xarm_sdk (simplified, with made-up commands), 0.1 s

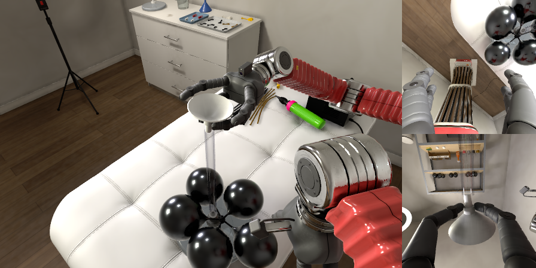R 590 -322 440, 70 71 -4, -71 71 1, 17, tips 18 -16 147, 18 17 147, -18 65 147, -18 -66 147. L 463 -89 293, 0 0 -100, 0 -100 0, 126, tips 18 74 147, 18 -74 147, -18 -74 147, -18 74 147. Camera 612 93 759, 0 -75 -67, -100 5 -5
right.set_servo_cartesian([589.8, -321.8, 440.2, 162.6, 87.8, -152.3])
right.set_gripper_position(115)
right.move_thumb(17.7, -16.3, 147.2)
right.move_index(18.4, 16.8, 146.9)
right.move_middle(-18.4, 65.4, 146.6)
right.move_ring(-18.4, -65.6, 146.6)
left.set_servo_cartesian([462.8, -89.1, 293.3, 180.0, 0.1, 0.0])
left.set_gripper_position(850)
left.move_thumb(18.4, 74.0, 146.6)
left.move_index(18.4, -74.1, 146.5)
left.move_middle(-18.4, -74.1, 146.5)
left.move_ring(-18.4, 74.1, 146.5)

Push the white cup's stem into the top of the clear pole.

right.set_servo_cartesian([588.2, -321.6, 440.0, 248.7, 88.4, -66.1])
right.set_gripper_position(16)
right.move_thumb(18.1, -11.4, 145.5)
right.move_index(18.4, 9.8, 145.0)
right.move_middle(-18.4, 65.5, 145.9)
right.move_ring(-18.4, -66.4, 146.3)
left.set_servo_cartesian([463.1, -89.3, 293.1, 180.0, 0.0, 0.0])
